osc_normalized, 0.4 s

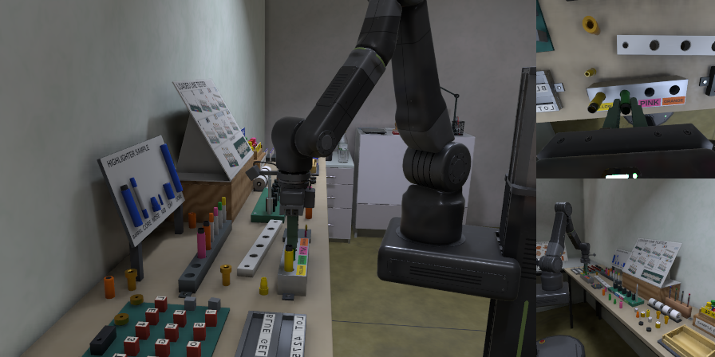R 332 278 88, 0 0 -100, 25 -97 0, 18. Base. Camera 54 1136 437, 35 -91 -23, -93 -36 0

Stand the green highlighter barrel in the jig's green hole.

[0.000, 0.002, -0.036, 0.000, 0.000, 0.000, 0.41, 0.000, 0.000, 0.000]
